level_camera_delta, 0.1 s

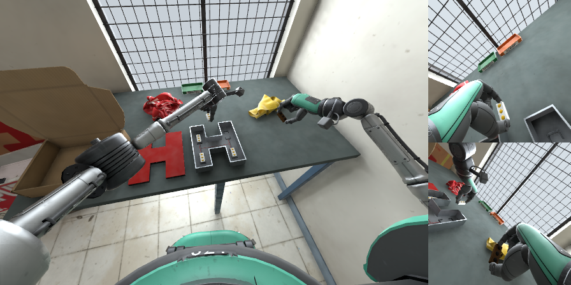R 284 390 439, -23 92 32, -54 -39 75, 25, tips 14 18 124, 15 71 125, 6 45 63, -10 43 56, -22 41 50. L -17 456 511, -3 100 1, 27 2 -96, 24, tips 15 -19 124, 15 -72 125, 6 -43 67, -10 -40 59, -22 -40 53. Base. Head -4 46. Camera 520, 1 79 61, 100 -1 0

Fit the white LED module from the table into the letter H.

R500500500500500500485t502521495i503479494m500500500r500499501l500500500 L539493468501502511485t502478495i503520495m500500497r500499498l500499498 B500500500
